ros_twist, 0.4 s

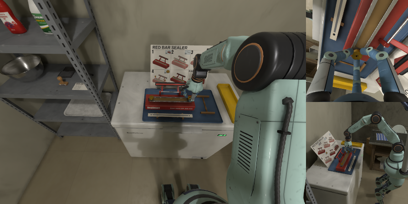R 528 -19 95, 1 0 -100, 99 -12 1, 21, tips 0 -18 147, 16 8 147, -17 9 147. Base. Head 0 52. Camera 48 210 665, 62 0 -79, 0 -100 0

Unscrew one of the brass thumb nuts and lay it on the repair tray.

twist: {linear: {x: -0.001, y: -0.001, z: 0.003}, angular: {x: -0.01, y: 0.01, z: 2.06}}
gripper: {position: 0.006}
thumb: {thumb_x: 0.000, thumb_y: 0.000, thumb_z: 0.000}
index: {index_x: 0.000, index_y: 0.000, index_z: 0.000}
middle: {middle_x: 0.000, middle_y: 0.000, middle_z: 0.000}
cmd_vel: {linear: {x: 0.000, y: 0.000}, angular: {z: 0.000}}
head: {pan: 0.00, tilt: 0.00}
